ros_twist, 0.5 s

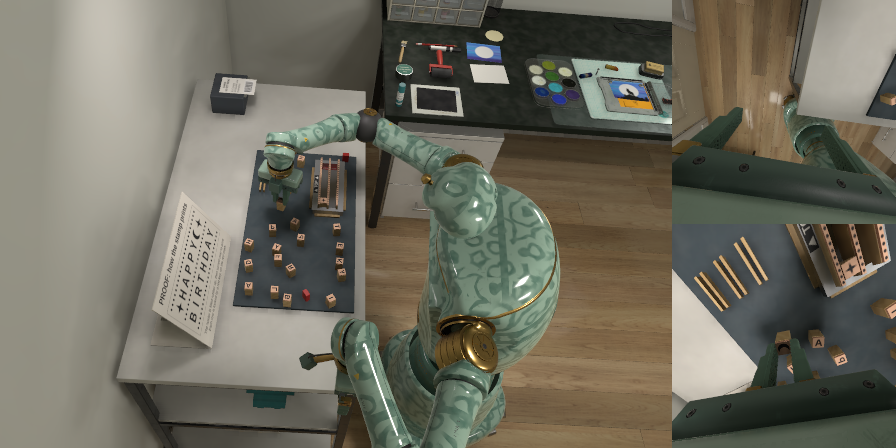R 580 -236 912, 1 1 -100, -97 23 0, 19. L 349 307 1011, 0 -1 -100, 0 -100 1, 110. Base. Camera 398 752 2165, 1 -59 -80, -99 -11 7

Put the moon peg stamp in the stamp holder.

right_twist: {linear: {x: -0.151, y: -0.090, z: 0.017}, angular: {x: 0.00, y: 0.00, z: 0.41}}
right_gripper: {position: 0.000}
left_twist: {linear: {x: 0.000, y: 0.000, z: 0.000}, angular: {x: 0.00, y: 0.00, z: 0.00}}
left_gripper: {position: 0.110}
cmd_vel: {linear: {x: 0.000, y: 0.000}, angular: {z: 0.000}}
